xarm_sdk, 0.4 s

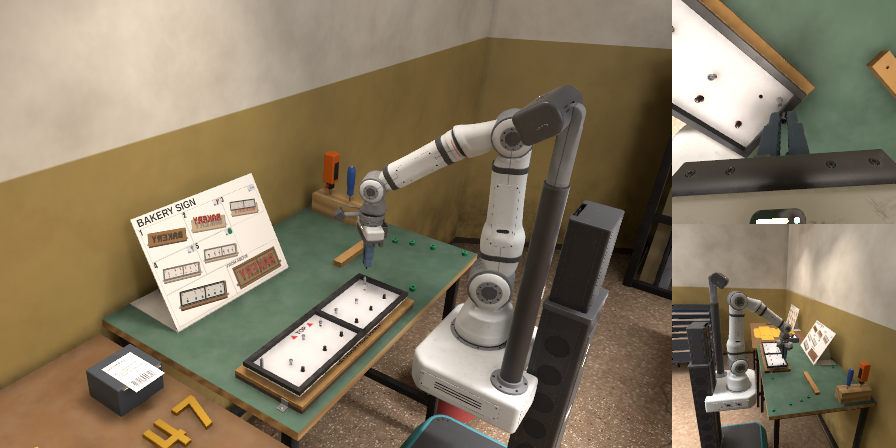R 380 98 927, 1 -1 -100, 73 -69 1, 8. Base. Camera -340 1349 1762, 49 -74 -45, -82 -58 6
arm.set_servo_cartesian([379.8, 97.8, 926.7, 179.4, 0.1, 46.6])
arm.set_gripper_position(60)
base.move(0.0, 0.0, 0.0)

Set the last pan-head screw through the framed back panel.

arm.set_servo_cartesian([364.2, 130.0, 891.4, 180.2, -0.2, 49.2])
arm.set_gripper_position(0)
base.move(-0.1, 0.1, 0.0)
